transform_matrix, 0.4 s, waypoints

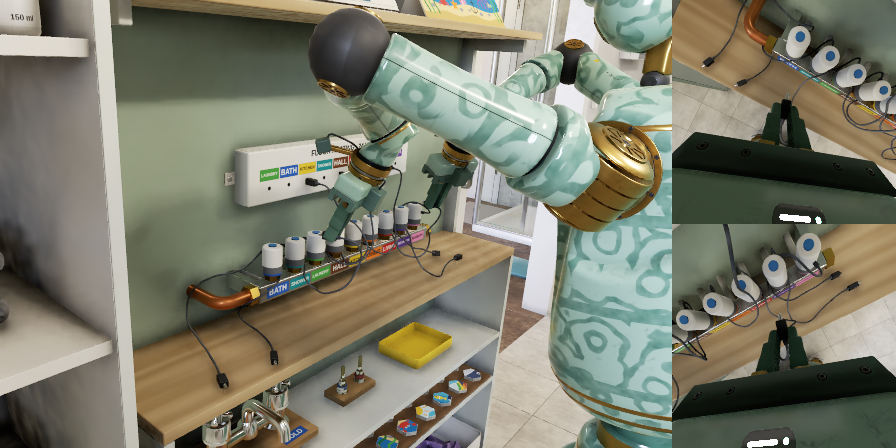R 510 -144 200, 41 -11 -91, -26 -97 0, 13. L 492 214 209, 41 12 -91, 28 -96 0, 11. Base. Camera -117 923 515, 62 -73 -30, -75 -66 5
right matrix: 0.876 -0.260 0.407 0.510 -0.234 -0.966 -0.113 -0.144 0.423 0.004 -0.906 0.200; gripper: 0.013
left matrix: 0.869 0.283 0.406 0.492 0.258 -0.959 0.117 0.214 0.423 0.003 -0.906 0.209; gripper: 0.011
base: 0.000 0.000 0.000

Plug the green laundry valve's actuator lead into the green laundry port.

right matrix: 0.905 -0.059 0.422 0.546 -0.054 -0.998 -0.023 -0.078 0.422 -0.002 -0.906 0.254; gripper: 0.007
left matrix: 0.902 0.055 0.429 0.548 0.048 -0.999 0.026 0.212 0.430 -0.003 -0.903 0.260; gripper: 0.006
